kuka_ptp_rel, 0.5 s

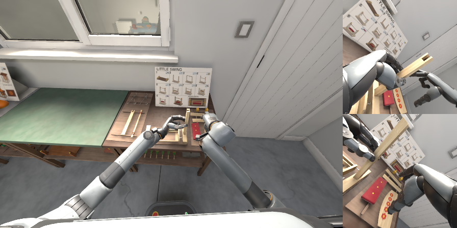R joints -6 31 -28 129 -14 -69 37, 505 -213 894, 26 -17 -95, 96 3 26, 94, tips 17 -8 123, 29 102 125, 6 102 125, -13 40 66. L joints 9 20 -35 101 96 -17 18, 523 -95 907, -6 -100 2, -100 6 -1, 17, tips 16 -30 123, 25 -63 125, 6 -63 124, -13 -42 57. Torso joints 662. Base. Camera 129 -3 1416, 67 -3 -74, -4 -100 0

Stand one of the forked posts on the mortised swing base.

R: GRIP(93.4)
L: PTP_REL {A1 -1.03, A2 -2.25, A3 2.01, A4 -2.51, A5 3.21, A6 -2.62, A7 -5.56}
L: GRIP(2.4)
